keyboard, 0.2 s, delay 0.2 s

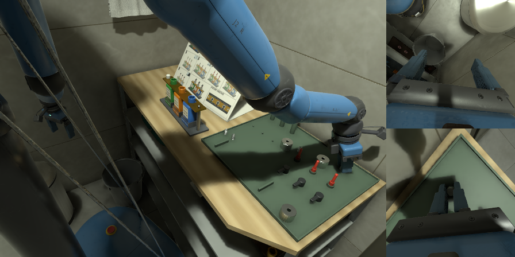R 500 545 524, 34 94 -3, -9 0 -100, 17. L -579 683 842, 0 100 0, -92 0 40, 94. Base. Camera 1290, 2 61 79, 100 -2 0

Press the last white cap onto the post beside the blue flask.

R> a15 r26 w5 q1 x9
